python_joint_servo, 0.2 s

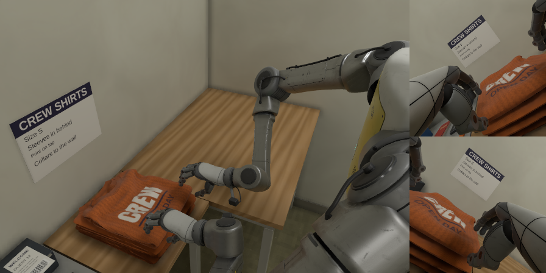R joints 60 34 -119 105 -24 -89 133, 577 -75 117, 57 3 -82, 82 4 57, 49, tips 13 19 134, 25 83 135, 6 84 135, -11 84 131. L joints 35 40 -90 106 -37 -81 111, 565 121 117, 57 3 -82, -82 -4 -57, 49, tips 13 -19 134, 24 -84 136, 6 -84 135, -11 -84 131. Torso joints 855. Base. Camera 190 588 854, 37 -74 -56, -90 -45 0
right.servo_j([1.053, 0.601, -2.074, 1.833, -0.411, -1.554, 2.317])
right.gripper.move(0.049)
right.move_thumb(0.013, 0.019, 0.134)
right.move_index(0.025, 0.083, 0.135)
right.move_middle(0.006, 0.084, 0.135)
right.move_ring(-0.011, 0.084, 0.131)
left.servo_j([0.610, 0.703, -1.564, 1.847, -0.653, -1.418, 1.944])
left.gripper.move(0.049)
left.move_thumb(0.013, -0.019, 0.134)
left.move_index(0.024, -0.084, 0.136)
left.move_middle(0.006, -0.084, 0.135)
left.move_ring(-0.011, -0.084, 0.131)
torso.move(0.855)
base.move(0.000, 0.000, 0.000)

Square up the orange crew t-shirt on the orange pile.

right.servo_j([1.030, 0.581, -2.084, 1.787, -0.458, -1.575, 2.340])
right.move_thumb(0.013, 0.018, 0.134)
right.move_index(0.025, 0.084, 0.135)
left.servo_j([0.606, 0.692, -1.586, 1.805, -0.712, -1.424, 1.991])
left.move_ring(-0.011, -0.083, 0.131)
base.move(0.000, 0.000, 0.001)
